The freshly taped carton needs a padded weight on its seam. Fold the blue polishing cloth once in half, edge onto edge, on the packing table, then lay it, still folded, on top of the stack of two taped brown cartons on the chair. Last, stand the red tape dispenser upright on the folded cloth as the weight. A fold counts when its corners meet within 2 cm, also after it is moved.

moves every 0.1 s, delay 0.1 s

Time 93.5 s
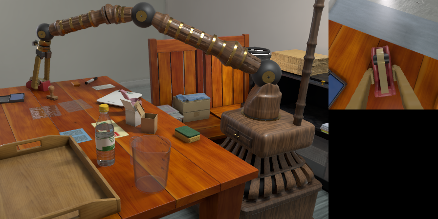C521 R322644710476596514549500587057

R505486499
R509470497
R514458496
R520450496
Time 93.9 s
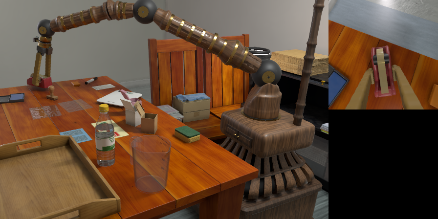C521 R324636709476596513549500587057

R527452498500499500500
R537463504500497500500
R546478510500496500500
R552488513500495500500
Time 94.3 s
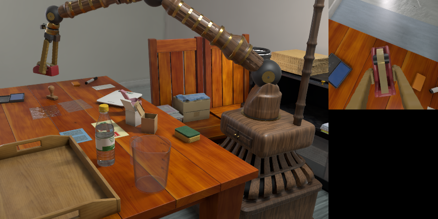C521 R341619711475596513545500589057

R553493514500495499500
R553495515500495498500
R553495515500495498500
R553495515500494499500
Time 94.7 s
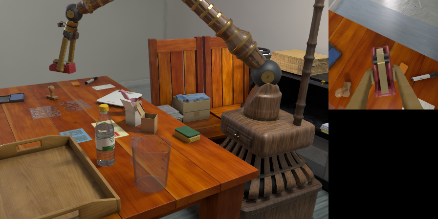C521 R364617717474596510538500593057

R553495515500495499500
R552495515500495499500
R552495515500495499500
R553495515500495499500
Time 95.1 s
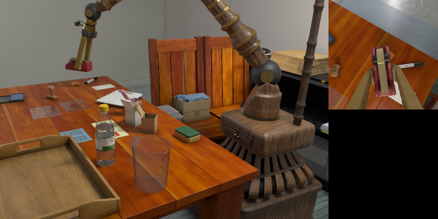C521 R386616724473596508530501595057

R553495515500494499500
R552496516500494499500
R552497516500495498500
R552498517500495498500
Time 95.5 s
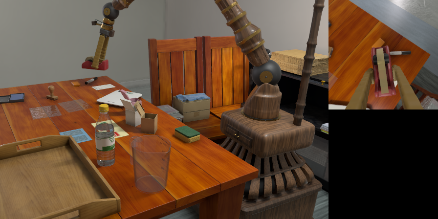C521 R409616731472596506521501598057

R552499517500495499500
R551500518501495500500
R551501519501495499500
R551503519500494499500
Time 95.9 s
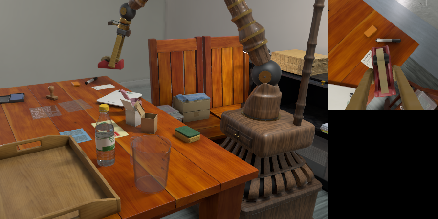C521 R429616738472596504514500599057

R550504520500494499500
R550505521501495499500
R550506522501495499500
R549507522500495499500
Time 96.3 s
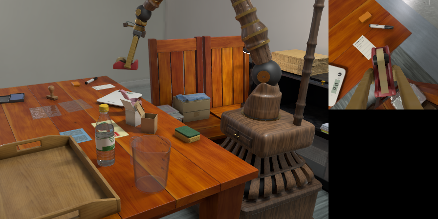C521 R453620749471596501505500600057

R548508522500495499500
R548510523501494499500
R548511524501494499500
R547512525500495499500
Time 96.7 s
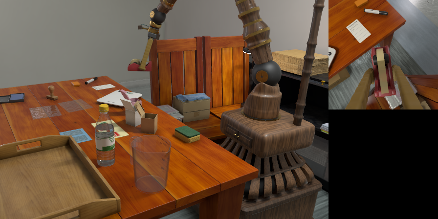C521 R474625759472596499496500600057

R546513525500495499500
R546513525501495499500
R546514525501495499500
R545514526501495499500
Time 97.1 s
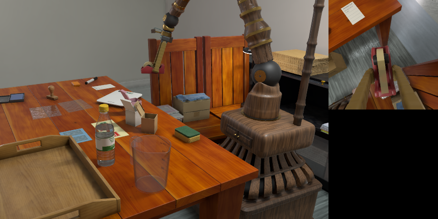C521 R494631770472596496488500599057

R545515526501494499500
R546515526501494499500
R546515526500495499500
R545515526500495499500
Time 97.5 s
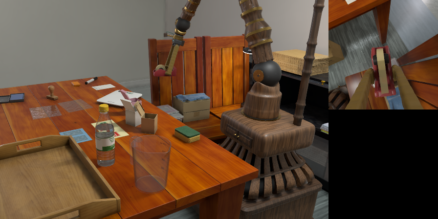C521 R514638781472596494479500598057

R545515526501495499500
R546514526501495499500
R546515526501495499500
R545515526500494499500
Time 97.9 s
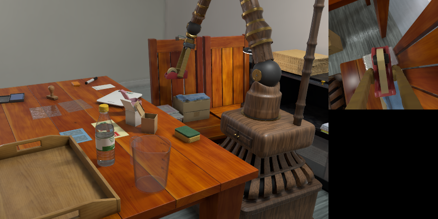C521 R534645792473596492471500596057

R545515526500494499500
R545515526501495499500
R545517526501495499500
R541523524501495499500
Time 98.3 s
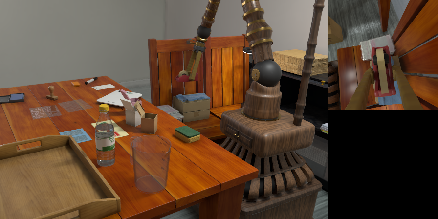C521 R551652802473596490464500593057

R535531521500496499500
R525537515501497499500
R515539509
R506530503
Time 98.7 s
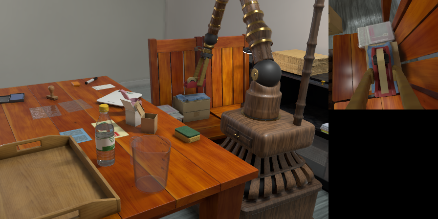C521 R565668810474596489459500591057

R502518501
R500507501
hold
hold
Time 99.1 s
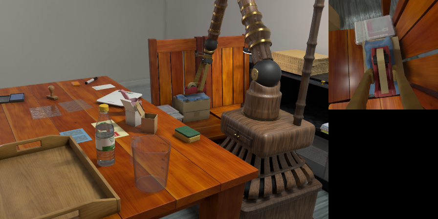C521 R565674811475596489459500591057

hold
R500503500
R500509500
R500515500
R500516500
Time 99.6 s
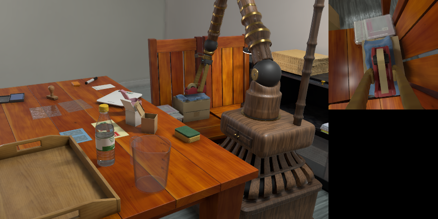C521 R565677811475596489459500591057

R501514499
R501509500
R500506501
R500504500
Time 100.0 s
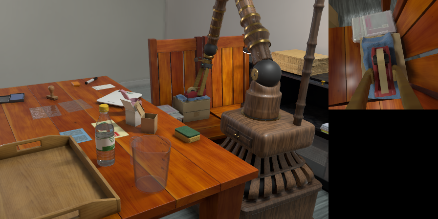C521 R565683811475596489459500591057

hold
R500499500
hold
hold
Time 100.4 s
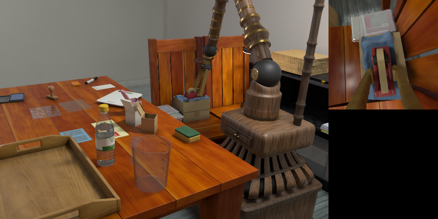C521 R565685811475596489459500591057

hold
hold
R500500500500500500525
hold
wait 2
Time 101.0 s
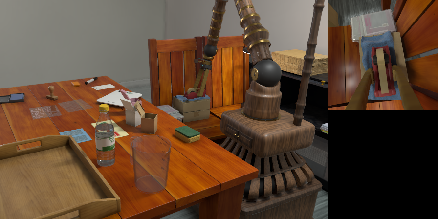C521 R565685811475596489459500591057

hold
hold
hold
hold
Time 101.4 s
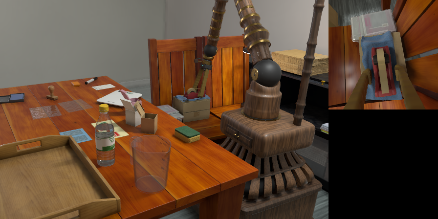C521 R565685811475596489459500591081

hold
hold
R501495500
R503489501
R506480502
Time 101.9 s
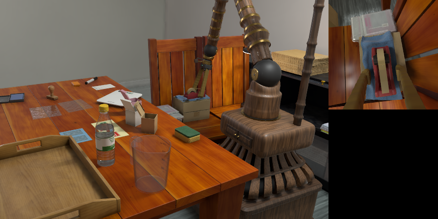C521 R566683811475596489459500591082

R508471503
R510462503
R512458501499500500504
R514457495
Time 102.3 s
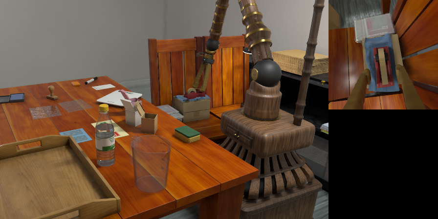C521 R569672812475596489459499591082

R515459490500500500507
R514464487
R513470487499499499505
R510480490499499499500
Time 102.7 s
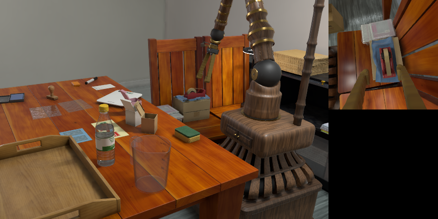C521 R576653808474596490459499591090

R506488494
R502495497
hold
hold
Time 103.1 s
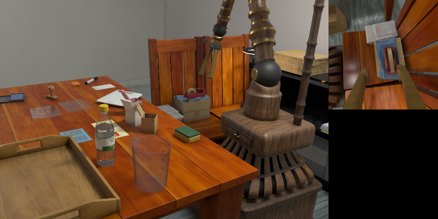C521 R578648805475596489459500591090

hold
R499500498500502500500
R497500496499505499497
R494501493499509497500
